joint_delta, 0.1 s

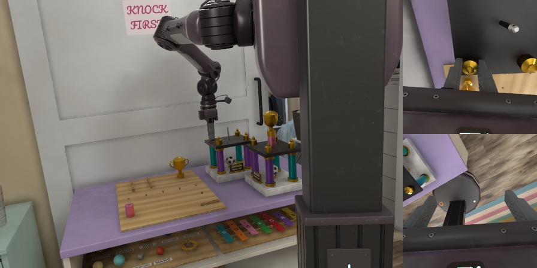R joints 121 46 -113 122 -79 18 163, 407 -177 335, 0 0 -100, 0 -100 0, 110. L joints 98 39 -126 71 -62 16 -130, 569 325 170, 0 0 -100, -96 -29 0, 24. Torso joints 816. Base. Camera -740 181 459, 97 14 -21, 12 -99 -9

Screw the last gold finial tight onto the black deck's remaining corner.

R500500500499500500500500 L503498494499503504475489 B500500500
